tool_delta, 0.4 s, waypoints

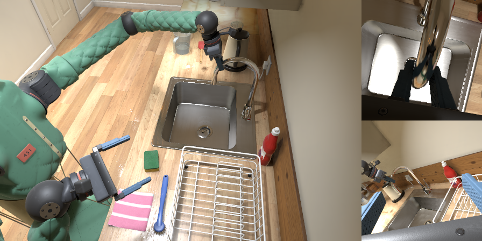R -120 526 322, 84 7 54, 48 37 -79, 110. L 175 649 878, 37 93 -6, -15 0 -99, 23. Camera 1130, -1 76 65, 100 1 0

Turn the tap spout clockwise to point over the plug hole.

R500500499500500500500 L500500500500500500532
